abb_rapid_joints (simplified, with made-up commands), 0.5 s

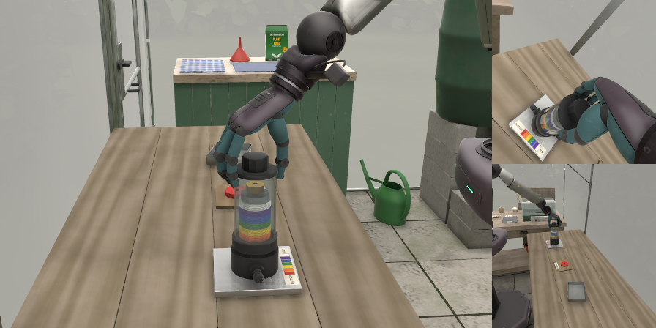R joints 6 21 31 109 -21 16 8, 518 206 181, 0 -1 -100, 87 50 0, 63, tips 16 7 125, 21 85 126, 4 86 125, -13 79 122, -28 80 109. Torso joints 737. Base. Camera 424 1017 499, 13 -93 -35, -99 -13 0
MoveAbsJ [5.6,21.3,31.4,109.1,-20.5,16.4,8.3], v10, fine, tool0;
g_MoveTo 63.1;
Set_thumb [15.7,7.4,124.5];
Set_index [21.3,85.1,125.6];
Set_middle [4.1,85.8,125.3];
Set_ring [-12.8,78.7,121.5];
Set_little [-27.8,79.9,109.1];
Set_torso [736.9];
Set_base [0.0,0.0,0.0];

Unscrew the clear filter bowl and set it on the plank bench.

MoveAbsJ [32.2,47.4,65.8,93.2,-12.7,45.7,-58.5], v300, fine, tool0;
g_MoveTo 48.2;
Set_thumb [13.6,18.1,124.3];
Set_index [21.1,76.4,125.3];
Set_middle [3.6,79.3,125.1];
Set_ring [-12.5,75.9,121.0];
Set_little [-27.7,79.7,109.1];
Set_base [-0.1,-0.2,0.0];
